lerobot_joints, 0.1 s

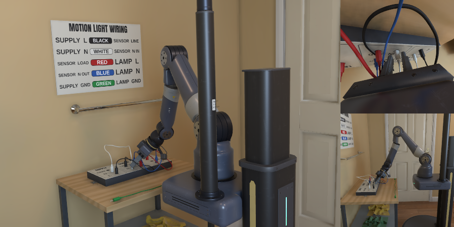R joints 12 50 106 103 33 -144, 547 15 59, 56 42 -72, -59 81 1, 25. Torso joints 486. Base. Camera -751 886 516, 75 -64 -15, -65 -76 -4
{"j1.pos": 12.2, "j2.pos": 50.1, "j3.pos": 105.6, "j4.pos": 102.8, "j5.pos": 32.8, "j6.pos": -143.8, "grip.pos": 22, "t1.pos": 486.0, "forward.pos": 0.0, "left.pos": 0.0, "turn_left.pos": 0.0}

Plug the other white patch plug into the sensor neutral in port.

{"j1.pos": 12.3, "j2.pos": 50.0, "j3.pos": 105.7, "j4.pos": 102.7, "j5.pos": 32.8, "j6.pos": -143.8, "grip.pos": 24, "t1.pos": 486.0, "forward.pos": 0.0, "left.pos": 0.0, "turn_left.pos": 0.0}
